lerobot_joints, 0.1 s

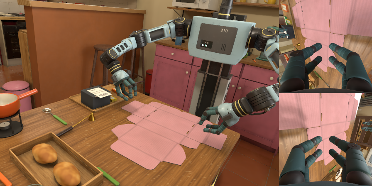R joints 60 46 -66 60 115 -76 -88, 555 -237 113, -1 68 -74, 0 74 68, 16, tips 19 -16 131, 19 16 131, -19 16 131, -19 -16 131. L joints 55 38 -60 68 103 -72 -75, 556 140 113, 0 -67 -74, 1 74 -67, 16, tips 19 16 131, 19 -16 131, -19 -16 131, -19 16 131. Torso joints 690. Base. Camera 1305 266 521, -79 -47 -39, -55 83 10
{"right_j1.pos": 59.7, "right_j2.pos": 46.3, "right_j3.pos": -66.1, "right_j4.pos": 60.2, "right_j5.pos": 114.9, "right_j6.pos": -76.2, "right_j7.pos": -88.2, "right_grip.pos": 14, "right_thumb_x.pos": 18.6, "right_thumb_y.pos": -15.6, "right_thumb_z.pos": 131.3, "right_index_x.pos": 18.6, "right_index_y.pos": 16.4, "right_index_z.pos": 131.4, "right_middle_x.pos": -18.6, "right_middle_y.pos": 15.9, "right_middle_z.pos": 131.2, "right_ring_x.pos": -18.6, "right_ring_y.pos": -16.0, "right_ring_z.pos": 131.2, "left_j1.pos": 55.2, "left_j2.pos": 38.4, "left_j3.pos": -59.7, "left_j4.pos": 68.5, "left_j5.pos": 103.4, "left_j6.pos": -71.7, "left_j7.pos": -74.8, "left_grip.pos": 14, "left_thumb_x.pos": 18.6, "left_thumb_y.pos": 16.1, "left_thumb_z.pos": 131.1, "left_index_x.pos": 18.6, "left_index_y.pos": -16.1, "left_index_z.pos": 131.0, "left_middle_x.pos": -18.6, "left_middle_y.pos": -16.1, "left_middle_z.pos": 131.0, "left_ring_x.pos": -18.6, "left_ring_y.pos": 16.1, "left_ring_z.pos": 131.0, "t1.pos": 690.4, "forward.pos": 0.0, "left.pos": 0.0, "turn_left.pos": 0.0}

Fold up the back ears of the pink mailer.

{"right_j1.pos": 55.9, "right_j2.pos": 40.5, "right_j3.pos": -66.6, "right_j4.pos": 50.0, "right_j5.pos": 114.5, "right_j6.pos": -73.6, "right_j7.pos": -96.2, "right_grip.pos": 14, "right_thumb_x.pos": 18.6, "right_thumb_y.pos": -15.8, "right_thumb_z.pos": 131.3, "right_index_x.pos": 18.6, "right_index_y.pos": 16.5, "right_index_z.pos": 131.5, "right_middle_x.pos": -18.6, "right_middle_y.pos": 16.5, "right_middle_z.pos": 131.5, "right_ring_x.pos": -18.6, "right_ring_y.pos": -16.3, "right_ring_z.pos": 131.5, "left_j1.pos": 51.8, "left_j2.pos": 33.7, "left_j3.pos": -60.6, "left_j4.pos": 59.5, "left_j5.pos": 102.6, "left_j6.pos": -68.2, "left_j7.pos": -82.3, "left_grip.pos": 14, "left_thumb_x.pos": 18.6, "left_thumb_y.pos": 15.9, "left_thumb_z.pos": 131.5, "left_index_x.pos": 18.6, "left_index_y.pos": -15.8, "left_index_z.pos": 131.5, "left_middle_x.pos": -18.6, "left_middle_y.pos": -15.8, "left_middle_z.pos": 131.5, "left_ring_x.pos": -18.6, "left_ring_y.pos": 15.8, "left_ring_z.pos": 131.5, "t1.pos": 690.2, "forward.pos": -0.1, "left.pos": -0.2, "turn_left.pos": 0.0}
